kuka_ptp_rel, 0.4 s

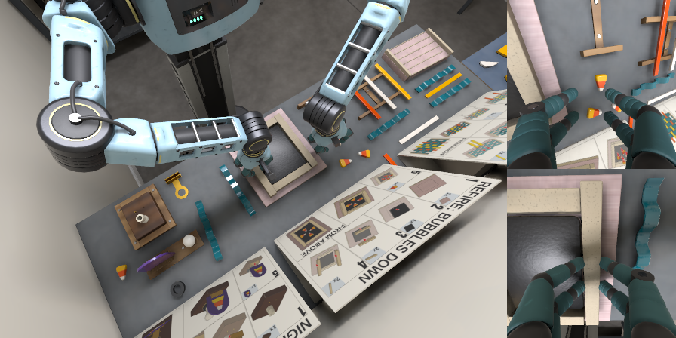R joints 94 28 -117 106 -94 64 -12, 410 -81 40, 0 1 -100, 0 -100 -1, 16, tips 19 -15 130, 19 17 131, -19 17 131, -19 -15 130. L joints 106 15 -130 92 -85 75 153, 478 144 75, 6 37 -93, 14 92 38, 35, tips 18 25 131, 19 -26 131, -19 -26 131, -19 26 131. Torso joints 781. Base. Camera 616 -210 739, -27 16 -95, 55 84 -1

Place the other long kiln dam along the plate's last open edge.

R: GRIP(15.3)
R: SET_thumb({thumb_x 0.0, thumb_y -14.4, thumb_z 6.0})
R: SET_index({index_x 0.0, index_y 25.4, index_z 11.4})
R: SET_middle({middle_x 0.0, middle_y 21.7, middle_z 9.4})
R: SET_ring({ring_x 0.0, ring_y -22.4, ring_z 9.5})
L: GRIP(34.9)
